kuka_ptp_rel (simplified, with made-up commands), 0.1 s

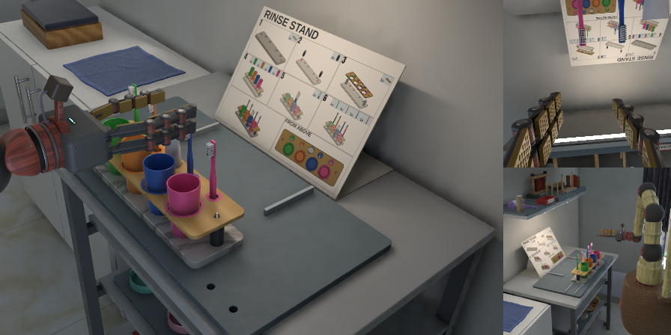R joints 86 7 49 103 112 81 21, 322 -516 1123, 94 -33 -3, 33 94 4, 70. Torso joints 262. Base. Camera -259 -968 1519, 73 39 -56, 49 -87 5

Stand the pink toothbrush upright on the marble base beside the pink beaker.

END
